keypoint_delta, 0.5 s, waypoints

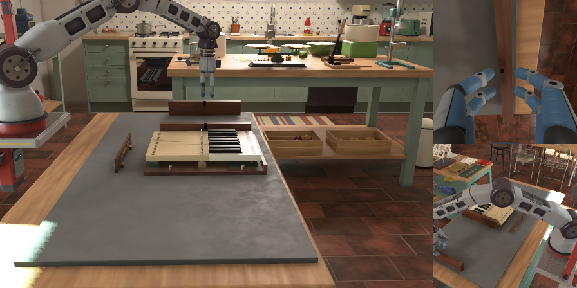R -34 360 1796, -1 100 0, -2 0 100, 33, tips 18 -25 146, 18 25 146, -18 24 147, -18 -25 146. Base. Camera 1286, 0 31 95, 100 -1 0

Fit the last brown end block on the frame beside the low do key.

R495537502502500495500500504t500500500i500500500m500500500r500500500 B500499500
